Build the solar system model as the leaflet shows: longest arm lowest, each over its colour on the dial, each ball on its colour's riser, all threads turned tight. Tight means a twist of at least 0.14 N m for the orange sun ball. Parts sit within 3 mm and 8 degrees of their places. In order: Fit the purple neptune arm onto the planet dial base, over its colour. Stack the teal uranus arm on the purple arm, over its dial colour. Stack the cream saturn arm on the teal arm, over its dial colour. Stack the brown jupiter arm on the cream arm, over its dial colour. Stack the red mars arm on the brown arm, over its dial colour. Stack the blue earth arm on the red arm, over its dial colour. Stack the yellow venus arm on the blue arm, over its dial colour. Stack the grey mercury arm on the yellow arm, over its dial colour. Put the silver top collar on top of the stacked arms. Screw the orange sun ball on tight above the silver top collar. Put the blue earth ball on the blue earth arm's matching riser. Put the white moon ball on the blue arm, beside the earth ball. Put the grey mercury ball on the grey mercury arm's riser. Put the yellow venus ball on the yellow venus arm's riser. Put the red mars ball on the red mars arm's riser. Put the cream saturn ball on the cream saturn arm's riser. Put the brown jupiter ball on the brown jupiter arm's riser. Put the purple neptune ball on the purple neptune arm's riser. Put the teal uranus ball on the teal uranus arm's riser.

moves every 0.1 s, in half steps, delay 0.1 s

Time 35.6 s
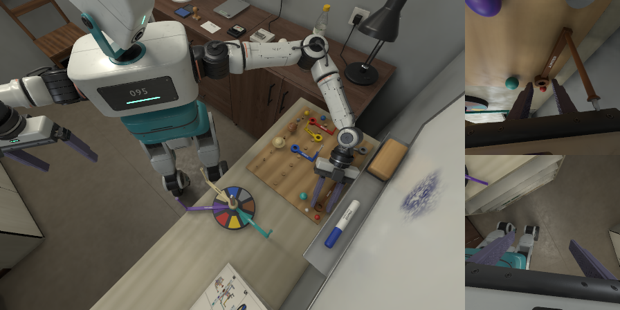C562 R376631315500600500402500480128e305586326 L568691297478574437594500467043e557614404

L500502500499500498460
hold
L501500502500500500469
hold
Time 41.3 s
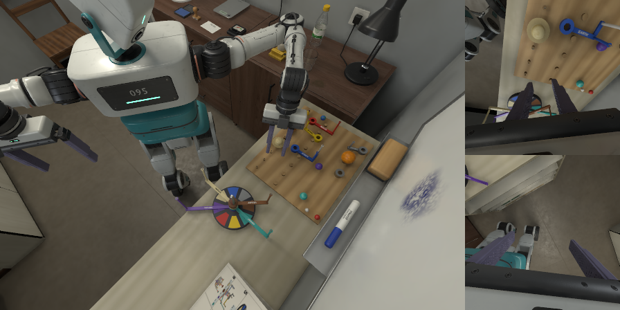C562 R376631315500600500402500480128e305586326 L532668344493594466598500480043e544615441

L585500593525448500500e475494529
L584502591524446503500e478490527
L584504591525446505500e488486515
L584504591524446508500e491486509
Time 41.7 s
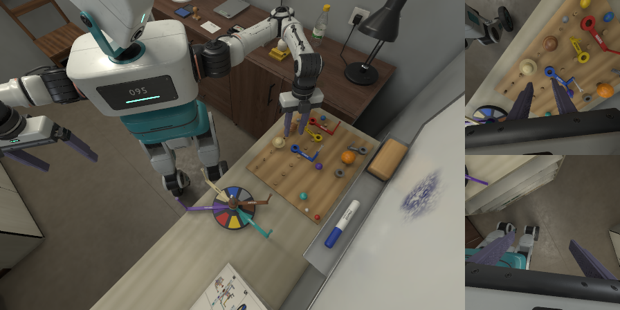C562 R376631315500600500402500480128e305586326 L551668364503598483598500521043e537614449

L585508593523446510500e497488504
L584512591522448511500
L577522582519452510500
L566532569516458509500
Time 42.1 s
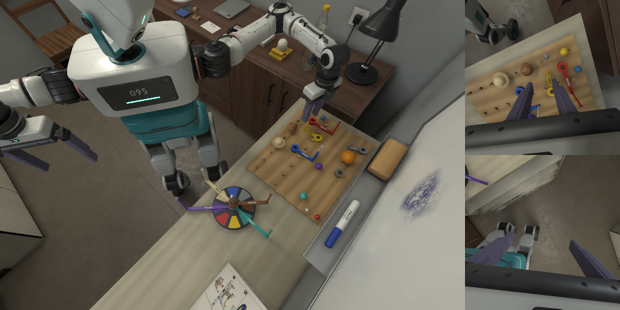C562 R376631315500600500402500480128e305586326 L569670384499600500581501558043e536611450

L541550544510474506500
L517564520504490503500e504506495
L505558504e504512498
L502544499
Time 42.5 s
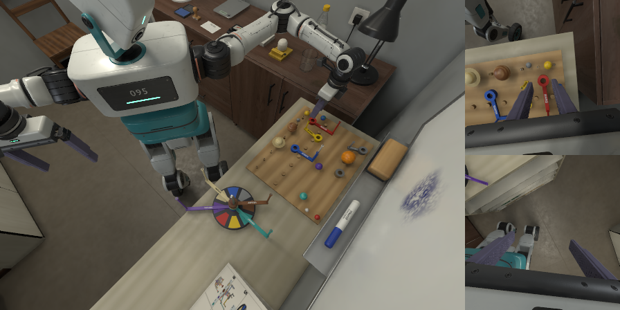C562 R376631315500600500402500480128e305586326 L578680395492599507567500574043e537610449

L502524499
hold
hold
L499506498
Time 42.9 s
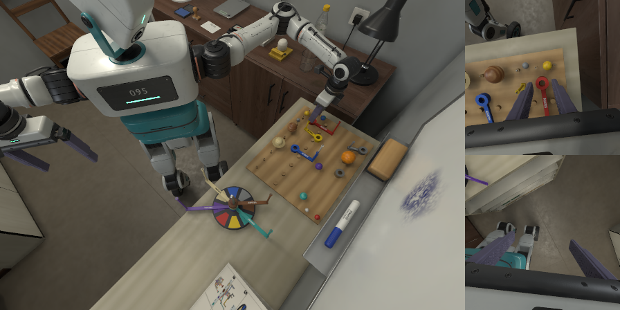C562 R376631315500600500402500480128e305586326 L579686395492599507567500574043e537611448

L499514498
L497526499
L500532500
L500528500
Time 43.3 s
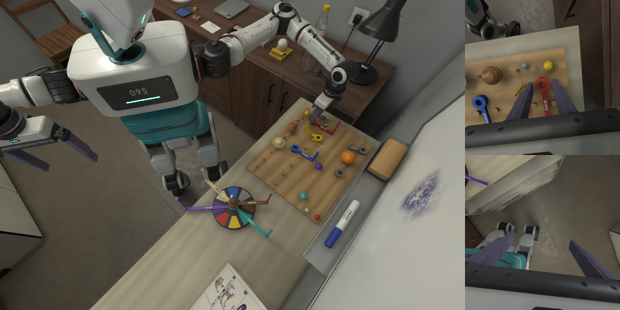C562 R376631315500600500402500480128e305586326 L579689394492599507567500574043e538611448

L500518500500500500460
L500508500500500500460
L500502500500500500460
hold
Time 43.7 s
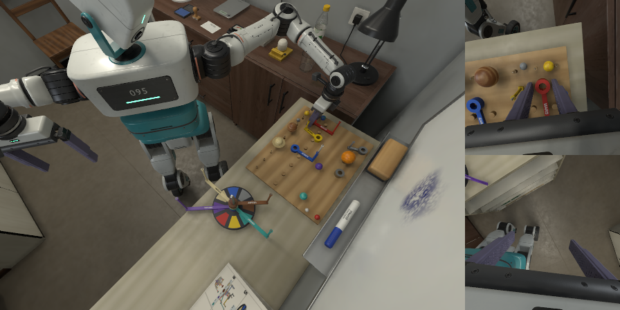C562 R376631315500600500402500480128e305586326 L579694394492599507567500574042e538612447

L500500500500500500466
hold
L500496500
L500482500
L500462500
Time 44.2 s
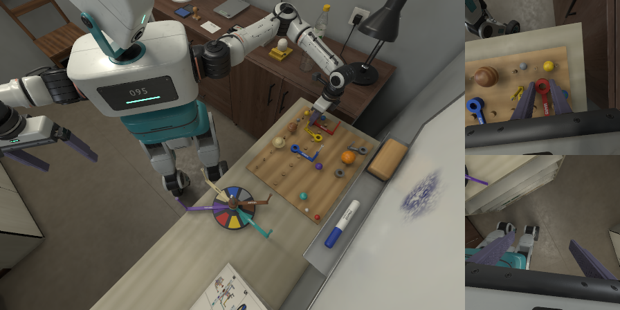C562 R376631315500600500402500480128e305586326 L579694394492599507567500574033e538611447

L498432501e496500509
L494406494500502500500
L477402474499510498500
L457412453497520499500e505480493
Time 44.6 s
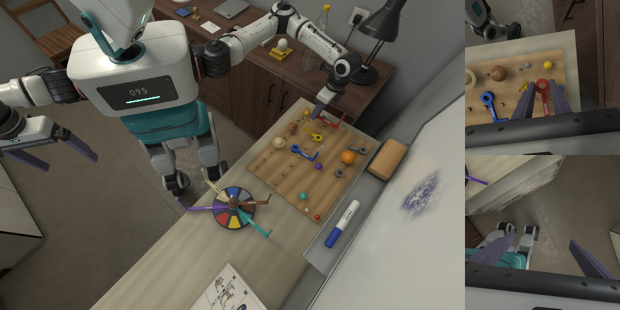C562 R376631315500600500402500480128e305586326 L578679394493600507568500573033e537611449

L440428434492530497500e508478489
L429444422486536496500
L424456416484538495500
L420464413485540497500
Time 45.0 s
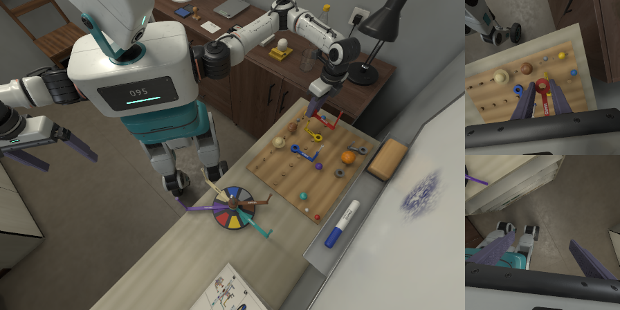C562 R376631315500600500402500480128e305586326 L566663381498600502582501558033e538607447

L419470411487540500500
L419476411488540502500e538510448
L418480410488542504500e543514436
L418482410490542503500
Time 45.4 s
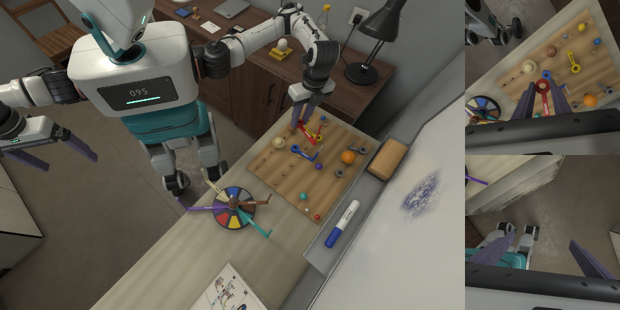C562 R376631315500600500402500480128e305586326 L549656362499600493595504531033e545609439

L418484410490542503500
L417488411493542504500
L418490410495542503500
L418492410496542502500
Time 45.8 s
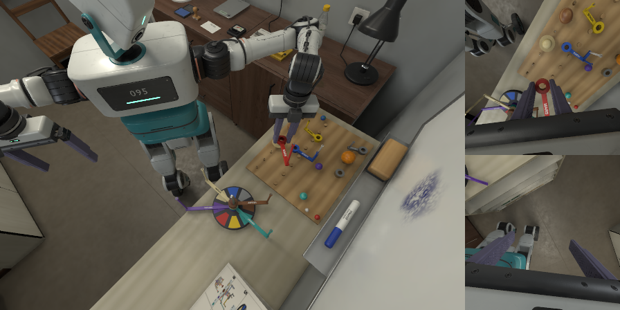C562 R376631315500600500402500480128e305586326 L531652342494599488600506498033e554609419

Re498500501 L418494410504542498500e511498349
L419496411511542492500
L419498411517544484500
L417504411519544481500e442468321
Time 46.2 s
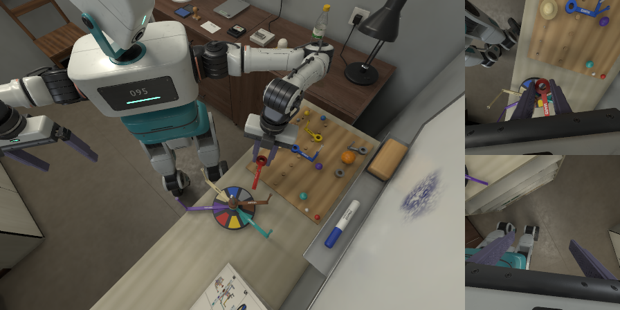C562 R376631315500600500402500480128e305586326 L513651322493600495594505466033e557609385

L419506414516542483500e431444356
L428508420509538486500e428436393
L450514443503528494500e448460435
L471516466499518498500
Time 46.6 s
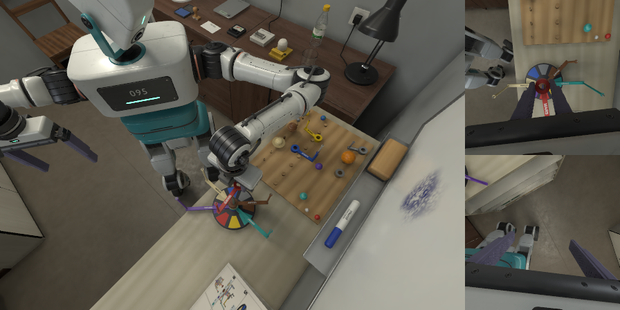C562 R376631315500600500402500480128e305586326 L495652303506599508579500439033e542599351

L488512486
hold
L500500500499500503500
hold
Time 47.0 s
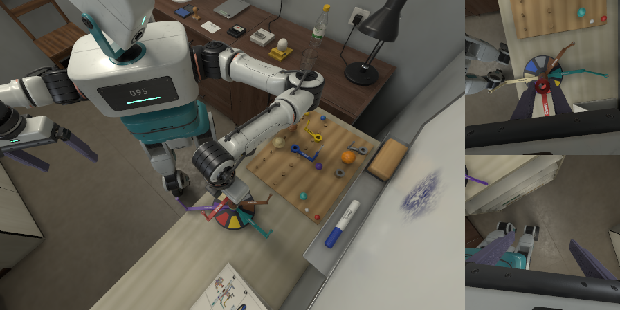C562 R376631315500600500402500480128e305586326 L491655299508599508574499432033e538598347

hold
L499510498
L499520498
L499530498
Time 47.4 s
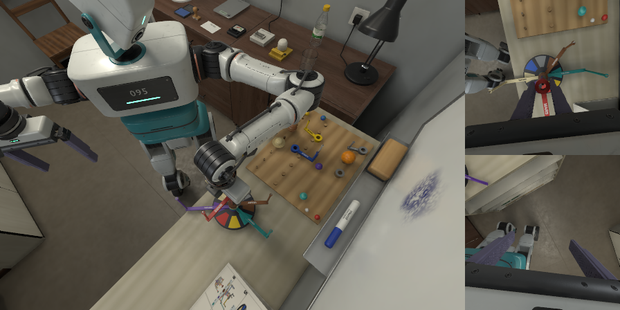C562 R376631315500600500402500480128e305586326 L491655299507599507574500432033e539599347

L500538500
L500546500
L500552500
L500560500
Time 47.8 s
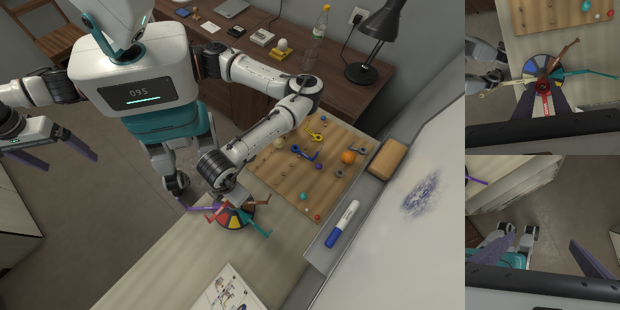C562 R376631315500600500402500480128e305586326 L491662298507599508574500432033e539603347

L500562500500502500500
L500548500
L500530500e500504500
L500514500e500500500
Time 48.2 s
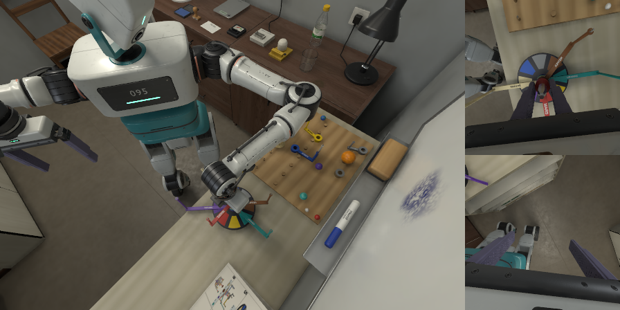C562 R376631315500600500402500480128e305586326 L491675298507599508573500432033e540608346

hold
hold
hold
L500502500500500500510
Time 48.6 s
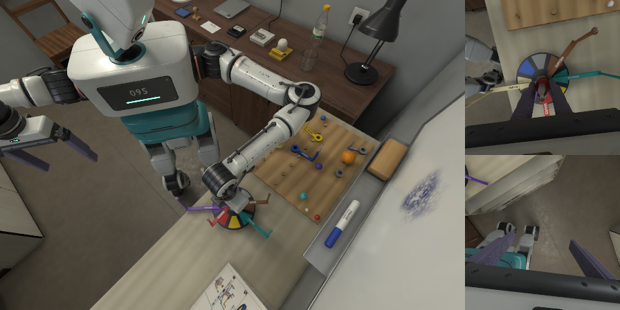C562 R376631315500600500402500480128e305586326 L491678298507599508573500432033e540608346

hold
hold
hold
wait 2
L500498500
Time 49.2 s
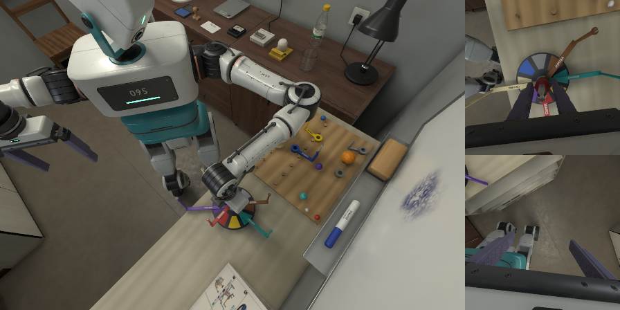C562 R376631315500600500402500480128e305586326 L491678298507599508573500432043e540608346

L500484500
L505472504500502500500
L526474524500518500500
L550482548498534501503
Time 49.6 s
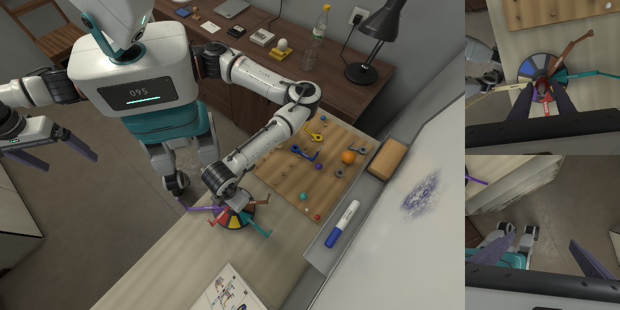C562 R376631315500600500402500480128e305586326 L491676298507599507573500432043e540607347

L569492566497546504500
L581502577497556504500
L586508581499558503500
L584508582502558504500
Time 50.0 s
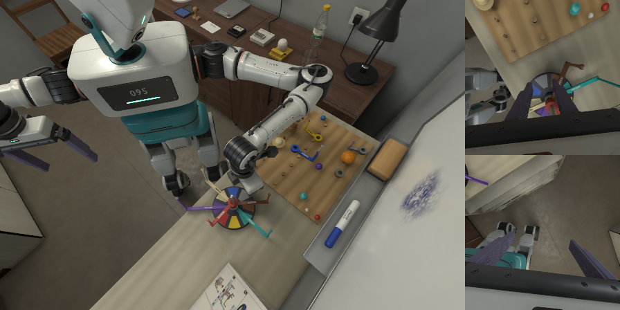C562 R376631315500600500402500480128e305586326 L506673312507600502546499411046e552608366

L583512581502558504500
L585516580502558504500
L586516581502560504500
L583518581501560502500
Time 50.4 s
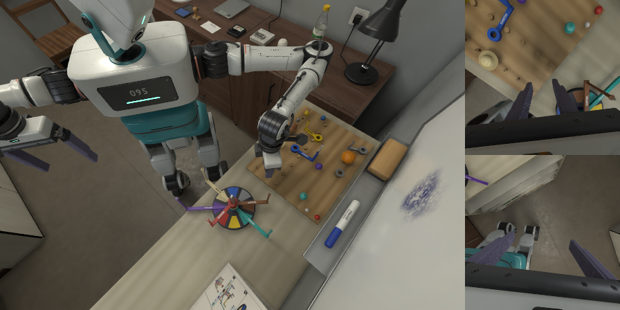C562 R376631315500600500402500480128e305586326 L525675330504600500503500400046e558611396

L583522581501558502500e477508619
Re502500499 L584522578502558504500e470512606
L580526575502556504500
L571530566503550501500
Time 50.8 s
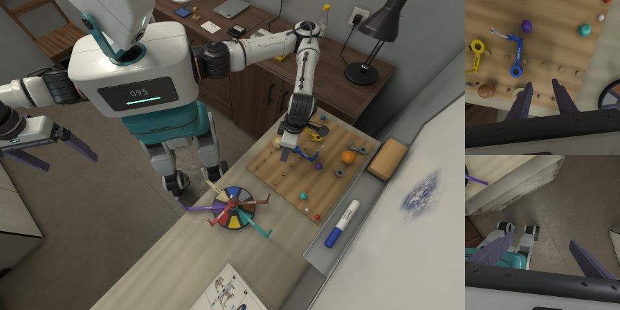C562 R376631315500600500402500480128e305586326 L543680348501600499459499409046e553613423

L549530551503536501500
L528522528502520499500
L513512511502508499500
L504504503
